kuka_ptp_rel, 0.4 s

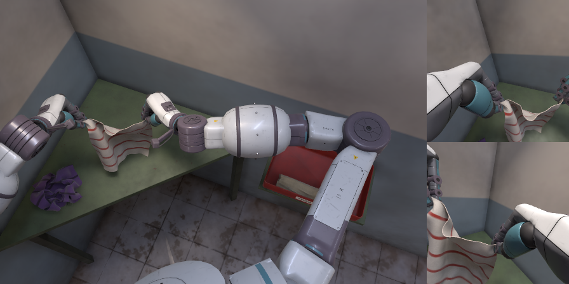R joints 114 59 -92 127 31 -55 97, 725 -108 259, 34 38 -86, 94 -8 33, 0, tips 18 53 153, 30 62 155, 6 60 154. L joints 107 48 -67 114 63 -74 69, 745 82 333, 4 -33 -94, -100 3 -5, 0, tips 20 -50 153, 30 -62 155, 6 -58 153. Torso joints 454. Base. Camera 111 -87 1286, 40 -16 -90, -38 -92 0

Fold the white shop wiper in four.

R: PTP_REL {A1 7.04, A2 -0.24, A3 -2.16, A4 -2.89, A5 15.45, A6 -0.87, A7 -12.30}
L: PTP_REL {A1 -0.14, A2 1.47, A3 -1.23, A4 2.89, A5 -2.37, A6 -1.60, A7 -0.51}
